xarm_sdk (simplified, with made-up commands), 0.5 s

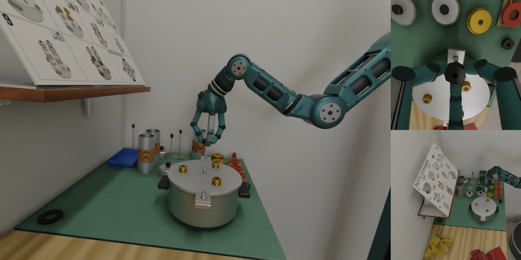R 604 -51 168, 1 -1 -100, -90 44 -2, 25, tips 0 -22 152, 18 10 152, -16 9 152. Base. Camera 632 569 341, 2 -97 -22, -100 -4 7
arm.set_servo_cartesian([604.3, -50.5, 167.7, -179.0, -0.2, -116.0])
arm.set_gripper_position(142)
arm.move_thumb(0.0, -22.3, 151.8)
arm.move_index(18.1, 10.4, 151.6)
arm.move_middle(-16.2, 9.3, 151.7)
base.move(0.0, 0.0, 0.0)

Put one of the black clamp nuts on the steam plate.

arm.set_servo_cartesian([603.4, -49.3, 134.0, -178.3, -0.5, -115.9])
arm.set_gripper_position(58)
arm.move_thumb(0.0, -8.3, 145.8)
arm.move_index(7.1, -0.5, 144.6)
arm.move_middle(-4.1, -1.7, 144.7)
base.move(0.1, 0.0, 0.0)
